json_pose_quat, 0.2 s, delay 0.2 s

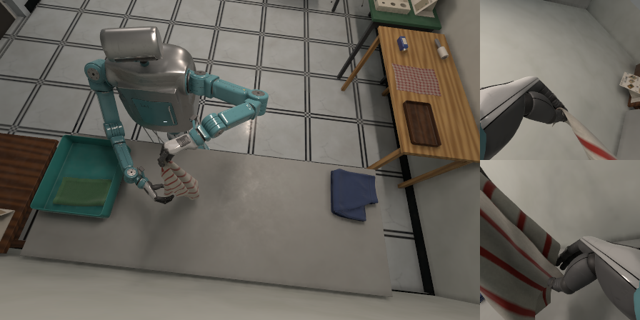R 505 131 1014, -23 93 -29, 97 24 0, 28, tips 15 27 124, 21 68 126, 4 71 125. L 492 192 1433, 43 -53 -73, -53 51 -68, 0, tips 10 -41 125, 18 -47 124, 4 -51 126. Base. Camera 774 450 2195, -39 2 -92, -10 99 6
{"right": {"position": [0.505, 0.131, 1.014], "rotation": [0.468, -0.495, -0.634, -0.367], "gripper": 0.028, "thumb": [0.015, 0.027, 0.124], "index": [0.021, 0.068, 0.126], "middle": [0.004, 0.071, 0.125]}, "left": {"position": [0.492, 0.192, 1.433], "rotation": [0.104, -0.351, 0.862, -0.352], "gripper": 0.000, "thumb": [0.010, -0.041, 0.125], "index": [0.018, -0.047, 0.124], "middle": [0.004, -0.051, 0.126]}, "base": [0.000, 0.000, 0.000]}

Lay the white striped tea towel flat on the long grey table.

{"right": {"gripper": 0.024, "index": [0.021, 0.067, 0.125], "middle": [0.004, 0.068, 0.125]}, "left": {"thumb": [0.017, -0.063, 0.117], "index": [0.020, -0.037, 0.120], "middle": [0.005, -0.044, 0.122]}}
